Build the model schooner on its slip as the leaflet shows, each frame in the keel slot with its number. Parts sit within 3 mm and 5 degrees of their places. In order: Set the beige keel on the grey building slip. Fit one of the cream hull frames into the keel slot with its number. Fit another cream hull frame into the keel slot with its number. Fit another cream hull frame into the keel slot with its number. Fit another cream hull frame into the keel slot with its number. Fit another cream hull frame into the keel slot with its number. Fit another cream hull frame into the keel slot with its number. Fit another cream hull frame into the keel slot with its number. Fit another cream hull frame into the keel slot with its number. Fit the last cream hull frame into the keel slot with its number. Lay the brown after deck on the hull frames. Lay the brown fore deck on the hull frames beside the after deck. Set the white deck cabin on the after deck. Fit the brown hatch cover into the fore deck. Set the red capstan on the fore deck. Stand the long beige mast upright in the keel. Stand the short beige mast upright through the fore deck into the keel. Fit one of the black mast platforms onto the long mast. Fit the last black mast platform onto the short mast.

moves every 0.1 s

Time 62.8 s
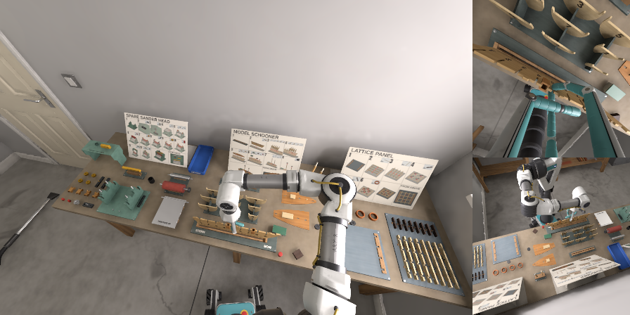C552 R491729325502600499598498479032t500553654i506504698m494504698e577640322

R497504499500501498500
R496506499500501497500
R496507499
R497507499501500498500
R499507499
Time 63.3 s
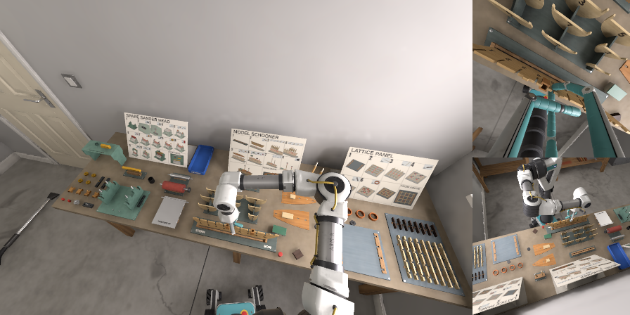C552 R491731325505600499597495478032t500553654i506504698m494504698e574641323

R499506499
R500506499
R500506499500500501500
R500505499500500502500
R500503498
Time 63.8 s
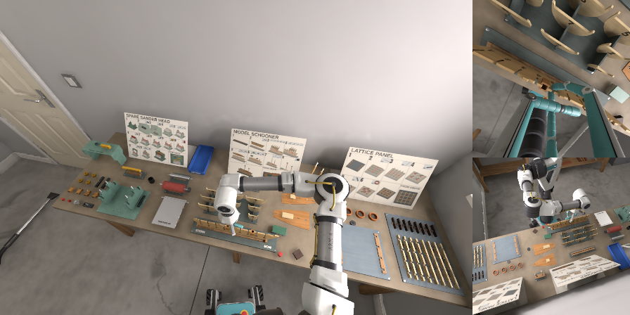C552 R491735325505600500597495478032t500553654i506504698m494504698e574642323

hold
R499499499501500501500
hold
hold
R499499499
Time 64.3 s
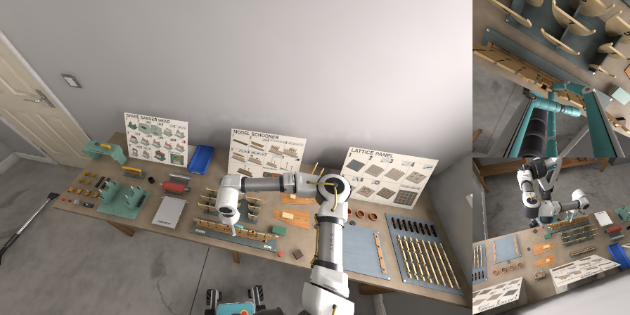C552 R491735325503600500598497478032t500553654i506504698m494504698e575643323

R499500499
R499502499
R499504499
R498505499
R498504499
